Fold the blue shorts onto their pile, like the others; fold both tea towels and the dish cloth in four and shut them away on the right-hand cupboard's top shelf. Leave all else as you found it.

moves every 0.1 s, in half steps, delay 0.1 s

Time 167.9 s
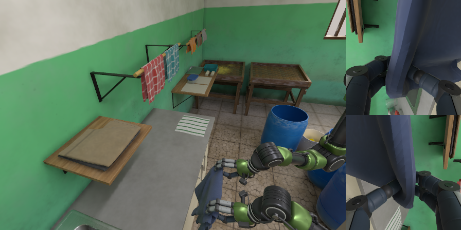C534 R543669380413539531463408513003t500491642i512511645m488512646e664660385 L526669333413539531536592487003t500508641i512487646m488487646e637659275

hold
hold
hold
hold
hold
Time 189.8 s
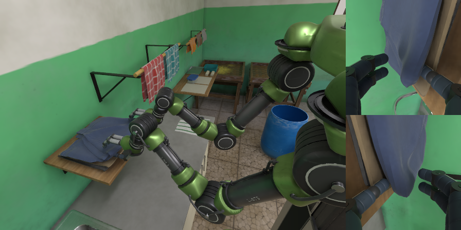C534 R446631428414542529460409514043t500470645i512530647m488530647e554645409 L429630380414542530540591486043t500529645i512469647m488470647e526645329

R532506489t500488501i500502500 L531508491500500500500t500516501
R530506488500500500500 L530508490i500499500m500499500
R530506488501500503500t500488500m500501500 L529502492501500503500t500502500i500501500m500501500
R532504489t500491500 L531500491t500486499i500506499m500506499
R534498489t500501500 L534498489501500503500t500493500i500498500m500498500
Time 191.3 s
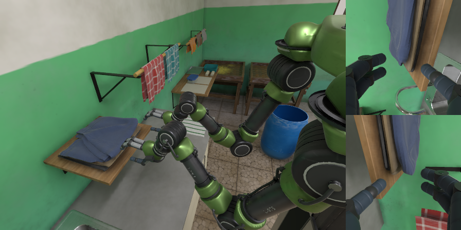C534 R466628421410532531470405511052t500465646i512534647m488534647e572654406 L449629373410531531529595490053t500536645i512466646m488466646e544654320

hold
hold
hold
L497496507511504493500t500503500i500497500m500496500
L488494515522508487500t500504500i500496500m500495500
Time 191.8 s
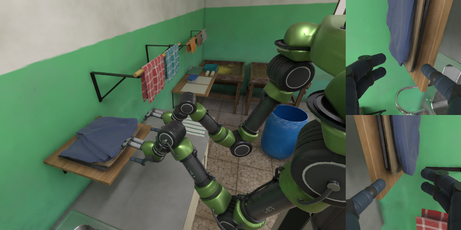C534 R465629421410532531470405511053t500464646i512534647m488534647e572654406 L449629373410531531529595490053t500536645i512466646m488466646e544654320

L481492521531512482500t500505500i500494500m500494500
L481488521533514480500i500496500
L483484517533514480500t500505500i500494500m500495500
L486478514533514480500i500496500
L489472511533514480500t500506500i500494500m500494500
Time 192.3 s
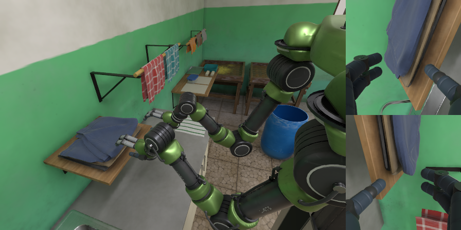C534 R465629421410532531470405511053t500464646i512534647m488534647e572654406 L445627378418534546542590508066t500542645i512459646m488459646e537653320

L492468510535514481500t500503500i500497500m500496500
L493464506535514481500t500506500i500494500m500494500
L493460502534516483500t500504500i500496500
L494456498532516482500t500507500i500493500m500493500
L496452494532516482500t500503500i500496500m500496500
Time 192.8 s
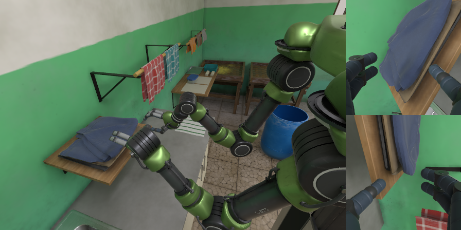C534 R465629421410532531470405511053t500464646i512534647m488534647e573654406 L443619380429531563556579524079t500549646i512453647m488453646e530650318

L500446489534516483500t500506500i500493500m500493500
L501442485534518483500t500504500i500496500m500496500
L503438480534518483500t500507500i500493500m500493500
L505436474534518485500t500504500i500497500m500497500
L509432469534518485500t500507500i500494500m500494500
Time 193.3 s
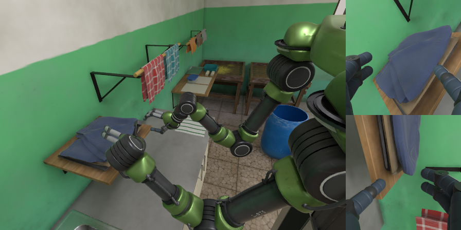C534 R465629421410532531470405511053t500464646i512534647m488534647e573654406 L443607378441522578570563534095t500556646i512445647m488444647e522647314

L510432468531518486500
L509450476523514491500i500496500m500496500
Lt500501500
hold
hold
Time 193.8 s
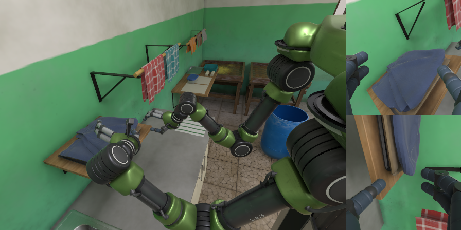C534 R465629421410532531470405511053t500464646i512534647m488534647e573654406 L444597373451512586577551537105t500562646i512440647m488440647e517644309

L503498503500500500500
hold
B498496499
B495490498
L506498502 B492483496
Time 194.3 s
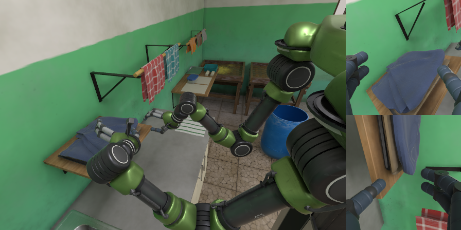C534 R466629422410532531470405511053t500464646i512534647m488534647e573654406 L444597374451512586578551537105t500562646i512440647m488440647e517644310

B489476494
B485469493
B481462492
B479457490
B477452489
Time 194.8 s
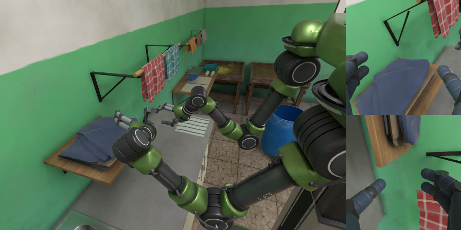C534 R481629438411532533470405511053t500464646i512534647m488534647e586654418 L458597390453512588579551535105t500562646i512440647m488440647e527644323

B474448488
B472444487
B471441486
B470439486
B468437486
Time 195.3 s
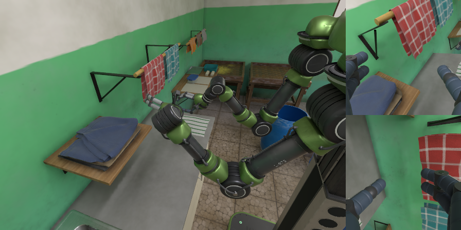C534 R509629467413532537471405513053t500464646i512534647m488534647e612654441 L484597420458512590580551531105t500562646i512440647m488440647e549644349

B468435485
B468435485
B468436485
B469438486
B470440486
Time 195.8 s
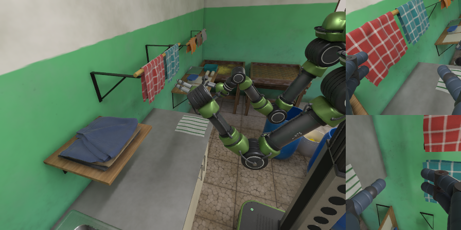C534 R545629499415532542472405515053t500464646i512534647m488534647e645654467 L517597454463512592582551527105t500562646i512440647m488440647e578644378

B472444487
B474447488
R500498496502500501500 B476452489
B478456490
B481462491
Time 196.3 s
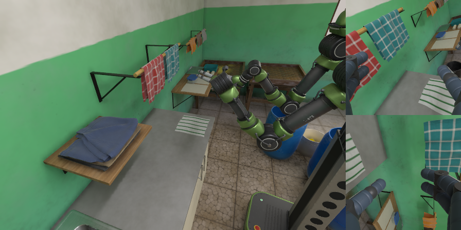C534 R573628522417531545473405516053t500464646i512534647m488534647e675654488 L543597478466512593583551523105t500562646i512440647m488440647e603644402

B485468492
B488475494
R498500495 B491481496
B494488498
hold
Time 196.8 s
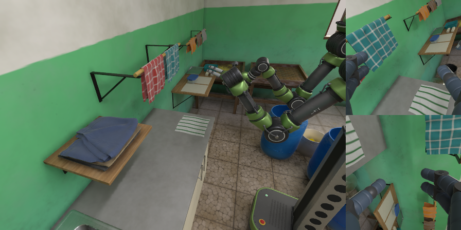C534 R591629536418531548473405516053t500464646i512534647m488534647e692654498 L560597493469512594583551521105t500562646i512440647m488440647e618644415

hold
hold
hold
hold
hold
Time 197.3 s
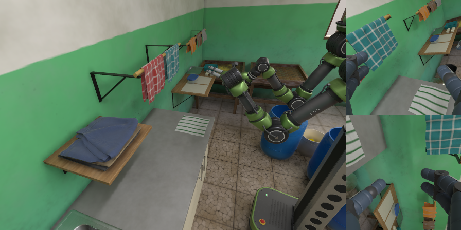C534 R590629535418531548473405516053t500464646i512534647m488534647e693654499 L559597492469512594583551521105t500562646i512440647m488440647e619644416

hold
hold
hold
hold
hold
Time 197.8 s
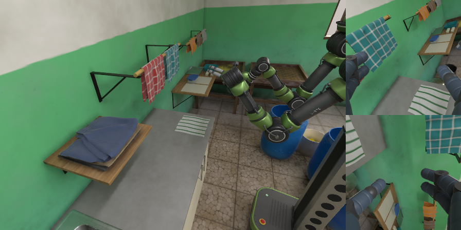C534 R591629536418531548473405516053t500464646i512534647m488534647e693654499 L560597493469512594583551521105t500562646i512440647m488440647e619644416

R503502499 L503502499
R504510500e497512501 L504510500e499510502
R504522500e497522501 L504520500e497522501
R504532500e497534501 L504532500e497534501
R502540501e497542501 L504540501e497540501
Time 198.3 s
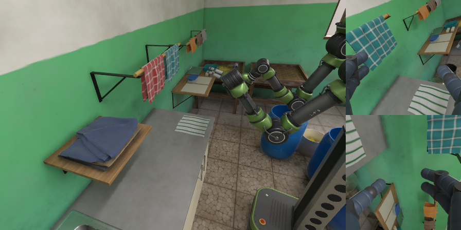C534 R591631536418531548473405516053t500464646i512534647m488534647e693656499 L560599493469512594583551521105t500562646i512440647m488440647e619645416

R502548501e499548502 L502550501e500548500
R502558501e504552500 L503558499e503554499
R504560500e504554500 L503560499e504554500
R504558500e504554500 L504556500e503554499
R503552499e500552500 L504552500e500552500
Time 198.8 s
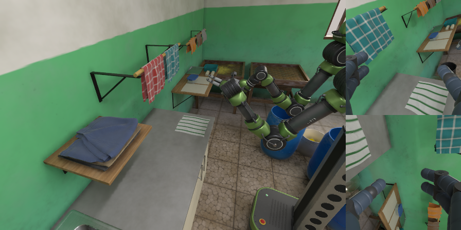C534 R591643536418531548473405516053t500464646i512534647m488534647e694666499 L560611493469512594583551521105t500562646i512440647m488440647e620656416

R503550499e497550501 L504550500e499550502
R503546499e496550500 L503548499e497548501
R502548501e497550501 L502548501e497550501
R502550501e497550501 L502550501e499550502
R502550501e497550501 L504550500e499550502
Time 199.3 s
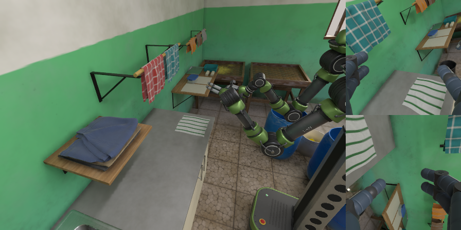C534 R591654536418531548473405516053t500464646i512534647m488534647e694678499 L560623493469512594583551521105t500562646i512440647m488440647e620667415

R504548500e497550501 L504548500e497550501
R504550500e497550501 L504548500e497550501
R503548499e497550501 L503548499e497550501
R503548499e497550501 L503548499e497550501
R503550499e497550501 L502550501e499550502
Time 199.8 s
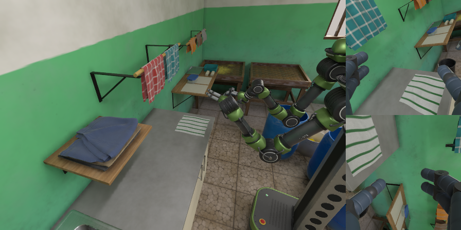C534 R591666536418531548473405516053t500464646i512534647m488534647e694689499 L560634493469512594583551521105t500562646i512440647m488440647e620679416

R503550499e497550501 L502550501e497550501
R502552501e497550501 L504550501e499550502
R502548501e497550501 L504548500e497550501
R502548501e497550501 L504548500e497550501
R503548499e497550501 L503550499e497550501
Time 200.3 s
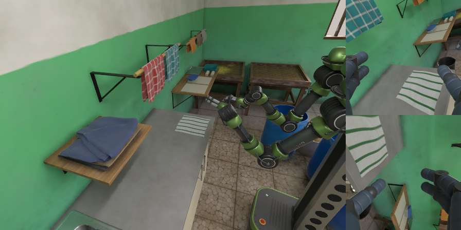C534 R591677536418531548473405516053t500464646i512534647m488534647e694700499 L560645493469512594583551521105t500562646i512440647m488440647e620690416

R503550499e497550501 L503550499e497550501
R503552499e500552500 L503552499e500550500
R503550499e497550501 L503548499e497550501
R504550501e499552502 L503550499e499550502
R504550501e497552501 L502550501e499550502
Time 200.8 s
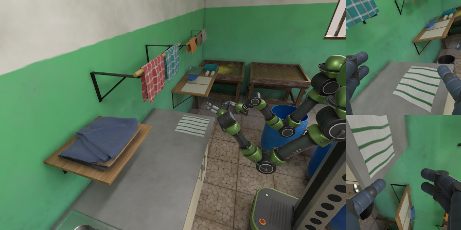C534 R591688536418531548473405516053t500464646i512534647m488534647e694711499 L560656493469512594583551521105t500562646i512440647m488440647e620701415

R502550501e499552502 L502552501e499552502
R503550499e497552501 L504550501e499550502
R503546499e495550502 L504544500e495548502
R503538499e489548502 L503536499e490546503
R503526499e490536503 L503526499e492534503
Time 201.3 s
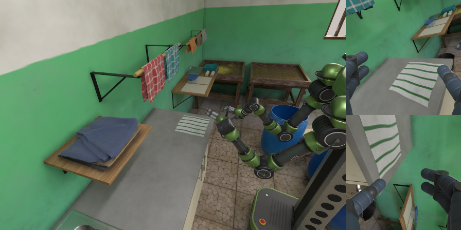C534 R591699536418531548473405516053t500464646i512534647m488534647e694723499 L560667493469512594583551521105t500562646i512440647m488440647e620713416

R502516501e493522502 L503516499e495520502
hold
hold
hold
hold
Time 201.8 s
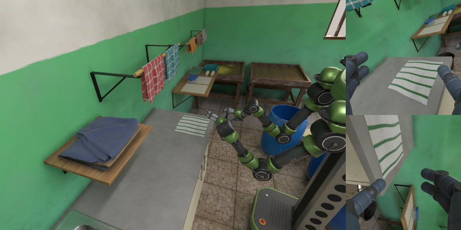C534 R591702536418531548473405516053t500464646i512534647m488534647e693728499 L560670493469512594583551521105t500562646i512440647m488440647e619717416

L502500501
R503500499
L505510498501496498500t500499500i500501500m500501500
L509538488501486492500t500491501i500506501m500507501
L514566480503476486500t500496500i500504500m500504500
L516582474505468482500t500493501i500506501m500506501
L519586473505466481500t500501499i500500499m500500499
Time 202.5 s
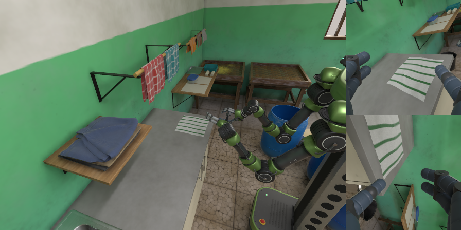C534 R591702536418531548473405516053t500464646i512534647m488534647e693728499 L561676491463513592584548527096t500557646i512443647m488444647e624721414

L519586473503466480500t500497500i500502500m500502500
L516586474503466480500t500489500i500508500m500508500
L516586474503466480500t500497500i500503500m500503500
L516588474503466480500t500494500i500505500m500506500
L518588475503468480500t500502499i500500499m500501499
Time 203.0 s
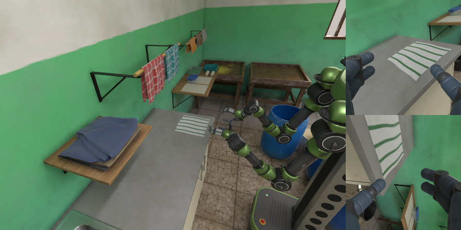C534 R591702536418531548473405516053t500464646i512534647m488534647e693728499 L564695485443517580580534550083t500549646i512449647m488449647e646730406

L518586475505468482500t500499500i500501500m500501500
L516586474505468482500t500490499i500508500m500508500
L512588475503466482500t500497500i500504500m500503500
L504592478503466480500t500493500i500506500m500507500
L496596481503466480500t500501500i500502500m500501500
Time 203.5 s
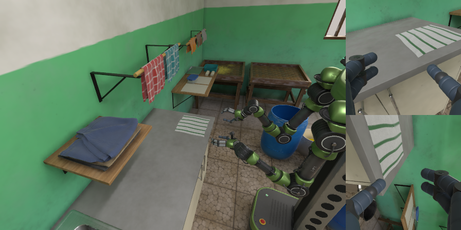C534 R591702536418531548473405516053t500464646i512534647m488534647e693728499 L566712480429523567571522567075t500545646i512453647m488454647e666733399

L493598485505468481500m500501500
L491598484505468482500t500499500m500501500
L491598484503468482500t500494500i500504500m500504500
L489598483503466482500t500497500
L489598485503466480500t500492499i500507499m500507499
